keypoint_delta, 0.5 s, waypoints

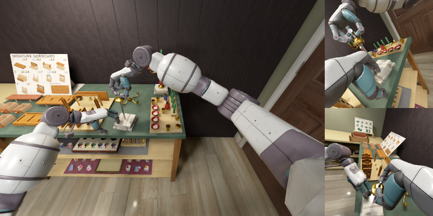R -228 360 533, -19 94 -28, -87 -3 49, 6, tips 25 39 134, 27 74 136, 9 55 79. L -295 520 471, 24 94 23, -69 33 -64, 61, tips 22 -17 153, 30 -99 155, 6 -99 154. Base. Head -24 40. Camera 564, 0 64 77, 100 0 0

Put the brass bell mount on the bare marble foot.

R499592499497501506507502501t501507497i501493497m500500500 L500503501497502495502501503t500501500i500500500m500502501 B501500500 E502500
